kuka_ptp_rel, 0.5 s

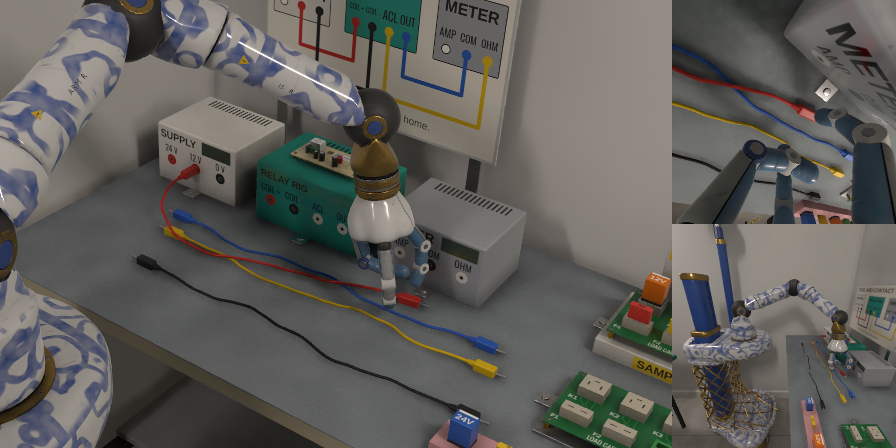R joints -17 65 -58 86 53 54 33, 576 -198 35, 2 -17 -98, 12 -98 18, 48, tips 0 27 107, 41 24 147, -20 12 147. Torso joints 529. Base. Camera -469 -754 863, 72 45 -53, 55 -83 6

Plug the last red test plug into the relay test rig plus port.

PTP_REL {A1 0.79, A2 1.75, A3 1.10, A4 -1.72, A5 0.54, A6 -0.62, A7 0.80}
GRIP(49.2)
